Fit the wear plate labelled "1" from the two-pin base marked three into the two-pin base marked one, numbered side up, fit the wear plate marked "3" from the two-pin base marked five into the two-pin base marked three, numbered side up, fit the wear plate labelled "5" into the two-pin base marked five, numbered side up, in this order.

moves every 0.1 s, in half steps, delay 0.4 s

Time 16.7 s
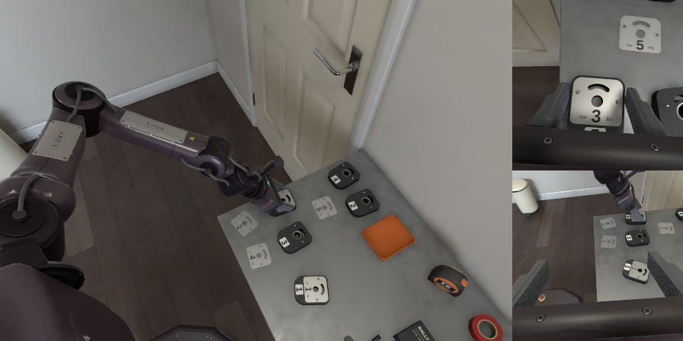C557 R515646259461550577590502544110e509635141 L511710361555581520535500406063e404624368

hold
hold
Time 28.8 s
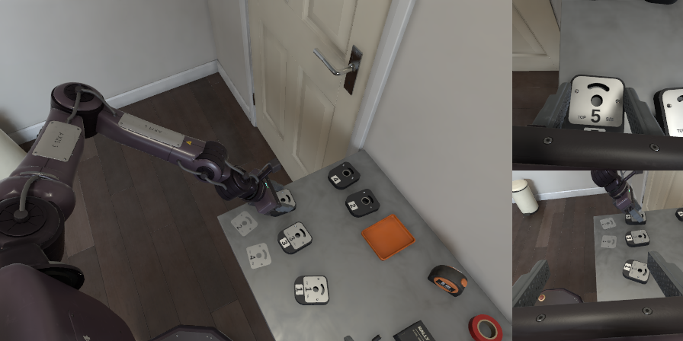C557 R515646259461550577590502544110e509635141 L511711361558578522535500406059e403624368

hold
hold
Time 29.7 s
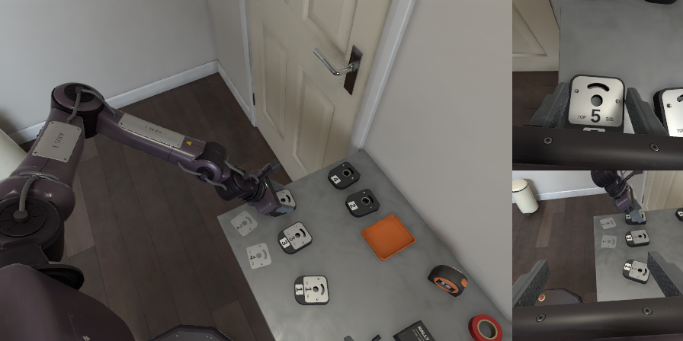C557 R515646259461550577590502544110e509635141 L511711361558578522535500406064e403624368

L464418485
L464422485500500500503
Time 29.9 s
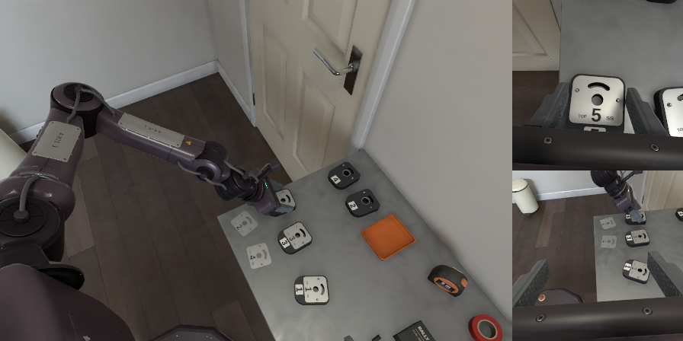C557 R515646259461550577590502544110e509635141 L511710361558578522535500406064e403624368

L472442488
L482464493
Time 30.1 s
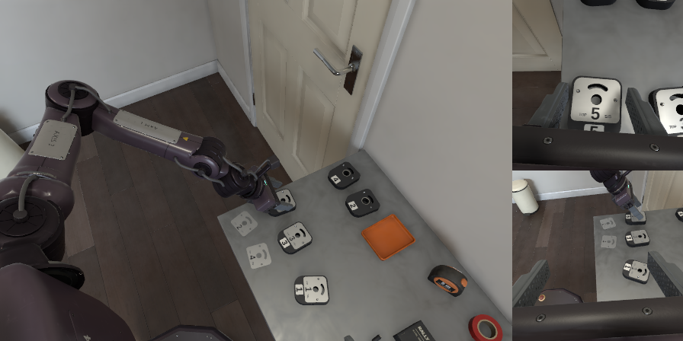C557 R515646259461550577590502544110e509635141 L509705360558578522535500406070e400622368

L492482497
hold
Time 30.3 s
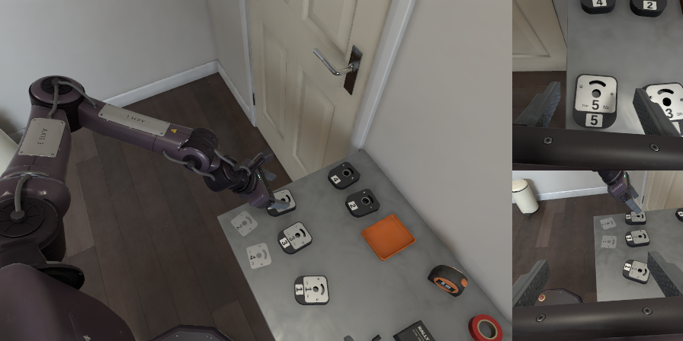C557 R515646259461550577590502544110e509635141 L506696359558578522535500406082e395618367

hold
hold
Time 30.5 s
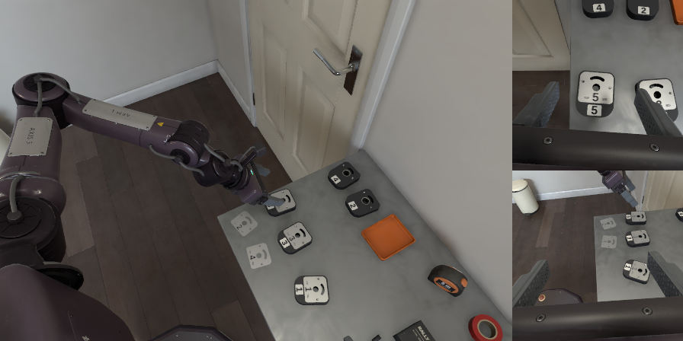C557 R514646259461550577590502544110e509635141 L502689358558578522535500406085e391616366

hold
hold
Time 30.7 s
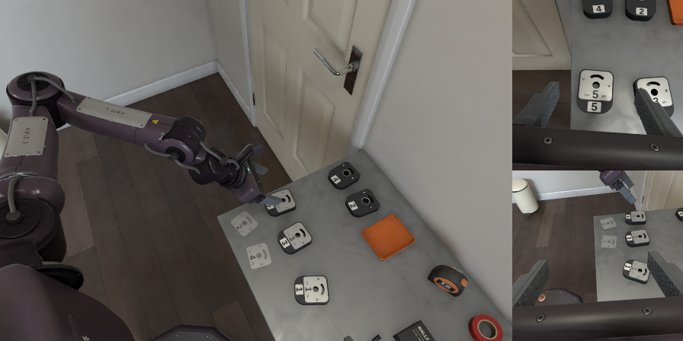C557 R515646259461550577590502544110e509635141 L501687357558578522535500406085e390615366

hold
hold
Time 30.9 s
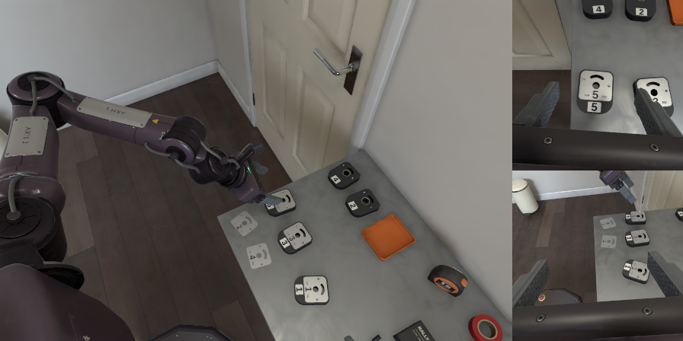C557 R515646259461550577590502544110e509635141 L501687357558578521535500406085e390615366

hold
hold
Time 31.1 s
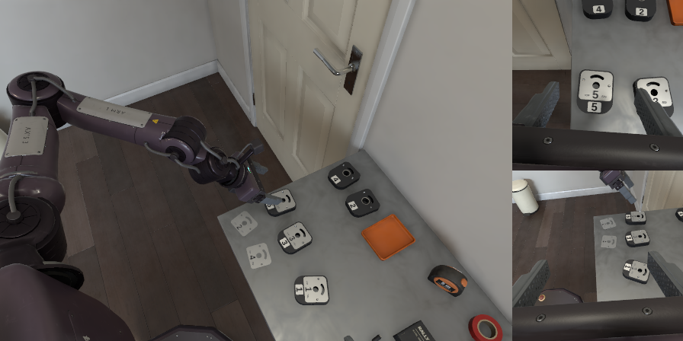C557 R515646259461550577590502544110e509635141 L501687357558578522535500406085e390615366

hold
hold
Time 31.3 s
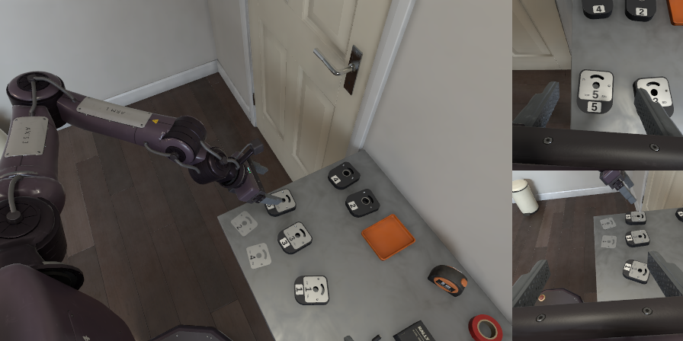C557 R515646259461550577590502544110e509635141 L501687357558578522535500406085e390615366

hold
hold
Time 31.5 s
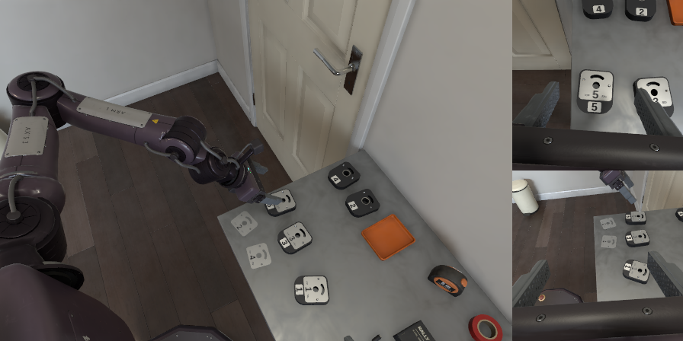C557 R515646259461550577590502544110e509635141 L501687357558578522535500406085e390615366

done
